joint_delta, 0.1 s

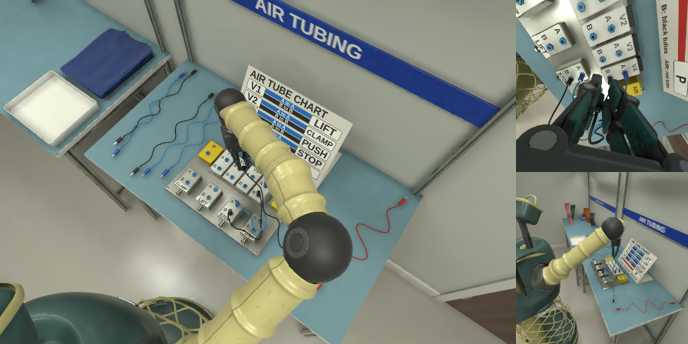R joints 137 25 44 99 132 81 11, 703 -137 224, -17 -17 -97, 61 -79 3, 13. Torso joints 580. Base. Camera 255 -377 1191, 40 17 -90, 38 -93 0

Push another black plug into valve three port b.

R447460496473495542447487 B500500500
